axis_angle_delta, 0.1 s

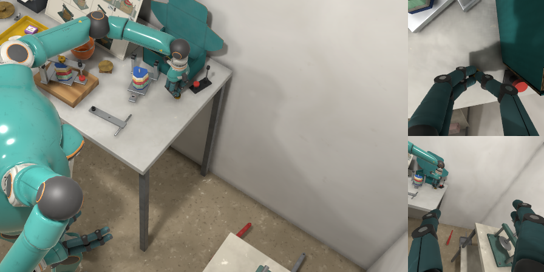R 155 -370 347, 90 42 -9, 40 -76 52, 126, tips 0 -75 146, 12 74 147, -12 74 147. L 583 240 32, 1 1 -100, 94 35 1, 0, tips 0 7 146, 12 -7 147, -12 -7 147. Base. Camera 143 -971 1629, 25 51 -83, 95 -31 10

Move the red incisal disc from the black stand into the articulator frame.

right position: 0.0 0.0 0.0
left position: 0.0 0.0 0.4; thumb: 0.0 -0.6 -0.3; index: 0.0 0.5 -0.3; middle: 0.0 0.5 -0.3
base: 0.0 0.0 0.0
